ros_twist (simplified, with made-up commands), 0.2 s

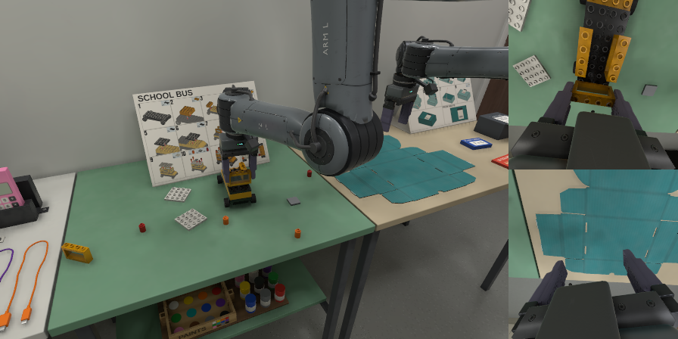R 170 -290 965, 0 0 -100, 0 -100 0, 94. L 313 209 888, 0 0 -100, -37 -93 0, 63. Base. Camera -282 600 1332, 69 -51 -51, -60 -80 0

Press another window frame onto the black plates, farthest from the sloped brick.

right_twist: {linear: {x: 0.000, y: 0.000, z: 0.000}, angular: {x: 0.00, y: 0.00, z: 0.00}}
right_gripper: {position: 0.094}
left_twist: {linear: {x: 0.001, y: 0.000, z: -0.046}, angular: {x: 0.00, y: 0.00, z: 0.00}}
left_gripper: {position: 0.053}
cmd_vel: {linear: {x: 0.000, y: 0.000}, angular: {z: 0.00}}
